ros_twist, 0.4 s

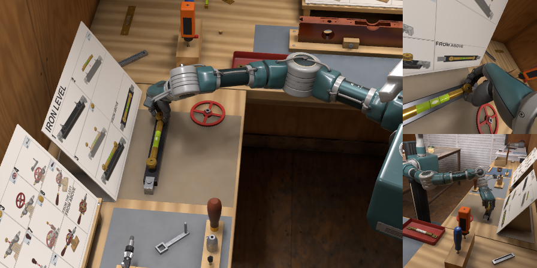R 746 -25 62, 1 0 -100, 90 -43 1, 23, tips 13 27 125, 25 65 126, 6 65 125, -10 40 61, -22 40 55. Base. Camera 29 1102 1426, 31 -60 -74, -89 -45 -1

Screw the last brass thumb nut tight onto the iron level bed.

twist: {linear: {x: -0.002, y: -0.004, z: -0.001}, angular: {x: -0.01, y: 0.01, z: 1.92}}
gripper: {position: 0.022}
thumb: {thumb_x: 0.002, thumb_y: -0.001, thumb_z: 0.001}
index: {index_x: -0.003, index_y: -0.010, index_z: 0.000}
middle: {middle_x: 0.000, middle_y: -0.011, middle_z: 0.001}
ring: {ring_x: 0.000, ring_y: 0.000, ring_z: 0.011}
little: {little_x: 0.002, little_y: -0.003, little_z: 0.010}
cmd_vel: {linear: {x: 0.000, y: 0.000}, angular: {z: 0.000}}
